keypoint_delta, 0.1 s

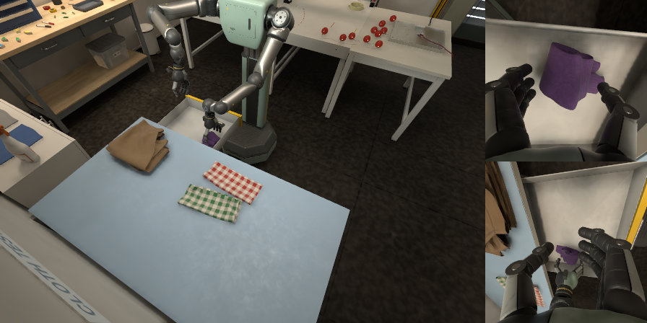R -376 871 1180, -11 98 -18, 47 21 86, 40, tips 0 -29 145, 23 28 146, 0 28 147, -23 28 147. L -194 1082 1031, -3 100 -3, -49 -4 -87, 103, tips 0 62 145, 23 -60 146, 0 -59 147, -23 -59 147. Base. Camera 1824, 0 80 60, 100 0 0

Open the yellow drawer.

R500500500502501504498499496t500501500i500500500m500499500r500499500 L503485505494489493484508471t500493500i500508500m500507500r500507500 B500500500
